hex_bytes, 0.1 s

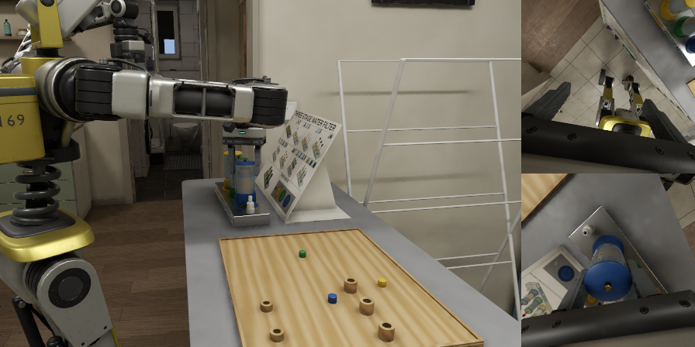R -43 277 1108, 0 100 0, -98 0 21, 57. L -379 53 1236, 0 100 0, 71 0 -70, 110. Base. Camera 414, 0 25 97, 100 0 0

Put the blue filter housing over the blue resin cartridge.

8008008007F68008008D0800800800800800800000800800800
